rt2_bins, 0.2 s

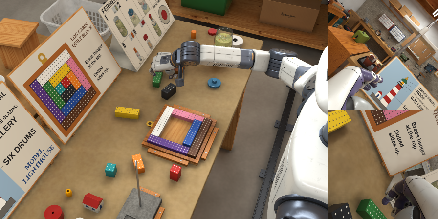R 628 -419 70, 13 -40 -91, 98 21 5, 33, tips 15 14 124, 15 80 125, 6 44 74, -10 40 66, -22 39 60. L 454 421 257, 65 -76 -6, -76 -65 -3, 96, tips 15 12 123, 21 -106 124, 4 -106 125, -13 -107 122, -28 -104 102. Base. Camera 197 569 1043, 27 -62 -74, -92 -39 0

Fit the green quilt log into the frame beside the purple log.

0 145 111 123 127 127 132 168 128 128 128 128 128 128 128 128 128 128 128 128 128 128 128 128 128 128 128 128 128 0 128 128 128 128 128 128 128 128 128 128 128 128 128 128 128 128 128 128
